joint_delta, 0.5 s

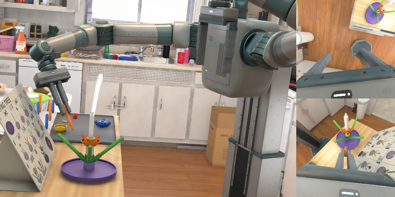R joints 87 30 -100 62 131 -77 -76, 690 -131 1074, -27 55 -79, 96 22 -17, 11. L joints 124 70 -88 124 119 -110 60, 402 380 1343, 0 0 -100, 0 -100 0, 128. Torso joints 858. Camera 1136 1488 1519, -43 -88 -22, -90 42 9

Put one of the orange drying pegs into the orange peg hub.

R471456535479544507493489 L500500500500501500501500
